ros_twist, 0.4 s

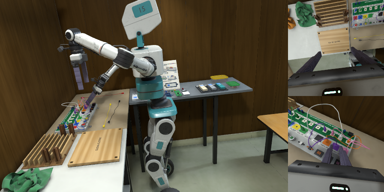R 573 -198 865, 66 23 -72, 35 -94 2, 27. L 410 379 1189, 0 0 -100, 0 -100 0, 128. Base. Camera 100 1493 1481, -1 -94 -34, -99 5 -10

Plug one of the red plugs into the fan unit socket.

right_twist: {linear: {x: -0.077, y: -0.112, z: 0.187}, angular: {x: -0.48, y: 0.07, z: 0.43}}
right_gripper: {position: 0.027}
left_twist: {linear: {x: 0.000, y: 0.000, z: 0.000}, angular: {x: 0.00, y: 0.00, z: 0.00}}
left_gripper: {position: 0.128}
cmd_vel: {linear: {x: 0.000, y: 0.000}, angular: {z: 0.000}}
